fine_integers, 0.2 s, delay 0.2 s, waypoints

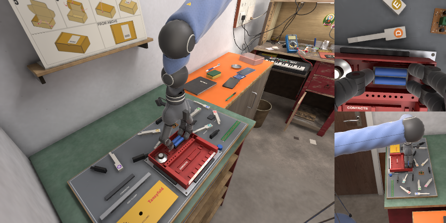R 741 -137 55, -1 -1 -100, -43 -90 1, 53, tips 0 -37 177, 15 38 178, -15 38 178. Camera 629 293 524, 25 -75 -60, -96 -29 -4
74092,-13662,5535,30510,-6963,-196,5279,0,-3745,17652,1517,3786,17790,-1517,3782,17819

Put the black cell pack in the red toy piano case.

74071,-13688,5551,30506,-6964,-201,3808,0,-3094,17502,1517,3286,17690,-1517,3182,17669
